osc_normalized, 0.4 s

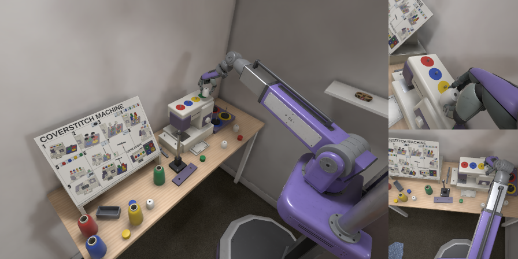R 715 -147 331, 0 1 -100, 95 30 0, 30, tips 15 23 122, 25 69 123, 6 68 122, -8 28 65, -17 31 57. Base. Camera 203 705 921, 41 -63 -66, -79 -61 8

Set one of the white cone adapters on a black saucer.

[0.173, -0.545, -0.153, 0.000, 0.000, 0.000, 0.67, 0.000, 0.000, 0.000, 0.000, 0.000, 0.000, 0.000, 0.000, 0.000, 0.000, 0.000, 0.000, 0.000, 0.000, 0.000, 0.000, 0.000, 0.000]
